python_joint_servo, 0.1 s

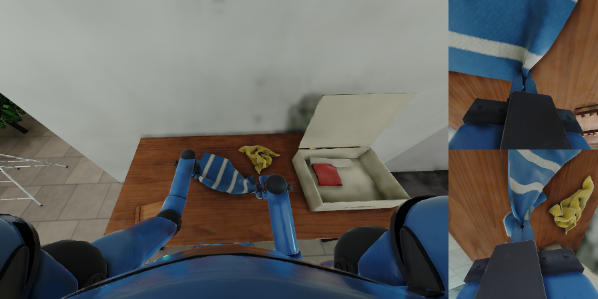R joints -4 -16 132 -1 -97 -91, 388 -199 152, 32 0 -95, 95 9 32, 5. L joints -7 17 74 0 -89 -103, 538 160 24, 2 0 -100, -94 34 -2, 8. Torso joints 756. Base. Camera 105 -3 873, 60 -2 -80, -4 -100 0
right.servo_j([-0.072, -0.284, 2.297, -0.026, -1.691, -1.594])
right.gripper.move(0.005)
left.servo_j([-0.122, 0.288, 1.288, -0.003, -1.556, -1.798])
left.gripper.move(0.008)
torso.move(0.756)
base.move(0.000, 0.000, 0.000)

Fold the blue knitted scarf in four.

right.servo_j([-0.065, -0.259, 2.313, -0.023, -1.718, -1.590])
right.gripper.move(0.000)
left.servo_j([-0.117, 0.251, 1.414, -0.006, -1.609, -1.777])
left.gripper.move(0.006)
